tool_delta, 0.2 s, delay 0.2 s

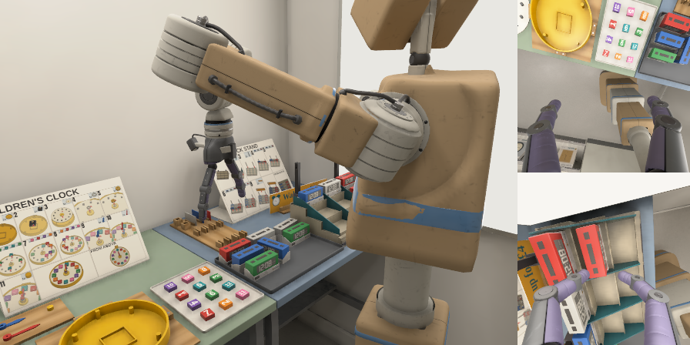R 403 463 1457, -3 100 9, 50 10 -86, 43, tips 0 -30 146, 0 30 147. L -87 297 780, 0 100 0, 50 0 87, 126, tips 0 75 146, 0 -74 147. Base. Camera 636, -1 29 96, 100 3 0

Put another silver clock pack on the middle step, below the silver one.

R452551498497504560501t500500500i500500500 L500500500 B500500500
